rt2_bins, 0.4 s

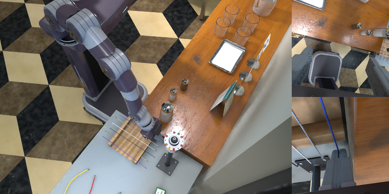R 562 -278 23, 53 0 -85, 1 100 0, 1. L 378 240 443, 31 -26 -91, 3 -96 28, 94. Base. Camera 711 -598 1170, -26 37 -89, 84 54 -2

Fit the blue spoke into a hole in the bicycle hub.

0 128 128 133 128 128 128 255 128 128 128 128 128 128 0 128 128 128
